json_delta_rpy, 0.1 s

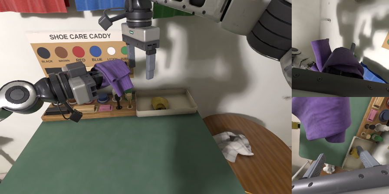R 521 -51 1083, 1 0 -100, 88 47 0, 84. L 488 19 1095, 46 -89 0, 89 46 6, 3. Base. Head -8 36. Camera 127 -12 1266, 80 -11 -59, -14 -99 0

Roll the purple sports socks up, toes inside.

{"right": {"position": {"x": -1.6, "y": 3.4, "z": -1.5}, "rotation": {"roll": 0.0, "pitch": 0.2, "yaw": -0.2}}, "left": {"grip": 0.00}}
